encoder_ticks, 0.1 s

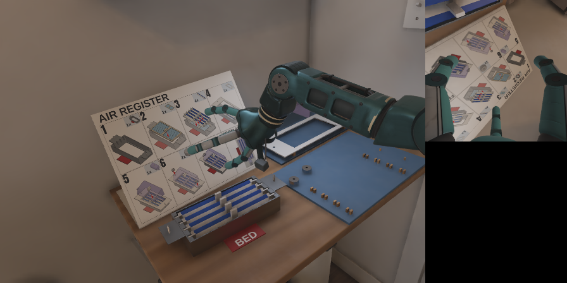R joints -20 0 102 6 -75 -35, 492 230 176, 61 69 -40, 12 42 90, 148, tips 0 -83 152, 72 42 152, -72 42 153. Torso joints 841. Base. Camera -96 422 525, 83 -27 -49, -37 -92 -12
1822,2048,3204,2121,1198,1644,148,0,-83,152,72,42,152,-72,42,153,841,0,0,2048

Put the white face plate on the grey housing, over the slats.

1821,2046,3205,2121,1198,1646,148,0,-84,152,72,42,152,-73,42,153,841,0,0,2048
